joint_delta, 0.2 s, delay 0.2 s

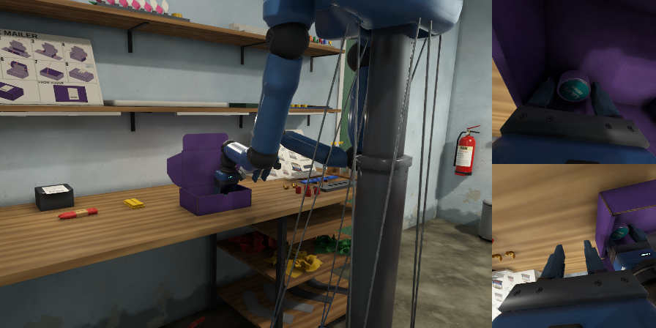R joints -29 -7 117 -17 -88 36, 451 -88 108, 46 -8 -88, 18 98 0, 38. L joints -23 17 75 -3 -81 13, 550 24 20, 21 -4 -98, 18 98 0, 66. Torso joints 732. Base. Camera -533 974 424, 70 -69 -17, -70 -71 2

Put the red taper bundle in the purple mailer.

R500501500500500500500 L517485671487353549500 B500500500
